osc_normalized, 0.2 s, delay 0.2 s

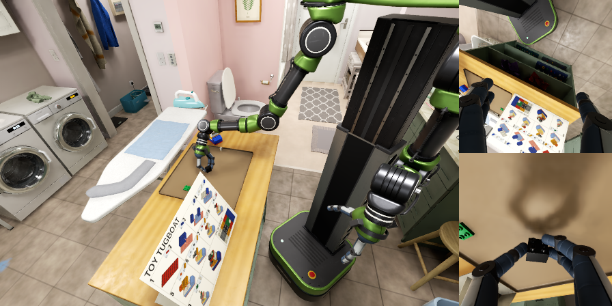R 481 -488 51, -1 26 -97, -95 -29 -6, 23, tips 0 -20 145, 12 18 146, -12 23 146. L 360 211 265, 4 -40 -92, 56 77 -31, 126, tips 0 75 145, 12 -74 147, -12 -74 147. Base. Camera 787 325 880, -37 -66 -65, -84 54 -6

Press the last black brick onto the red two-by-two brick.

[0.006, -0.004, 0.030, -0.012, -0.013, 0.014, 0.87, 0.000, 0.000, 0.000, 0.000, 0.000, 0.000, 0.000, -0.007, 0.000, 0.000, 0.000, 0.000, 0.000, 0.000, 0.000, -1.00, 0.000, 0.000, 0.000, 0.000, 0.000, 0.000, 0.000, 0.000, 0.000, 0.000, 0.000, 0.000]
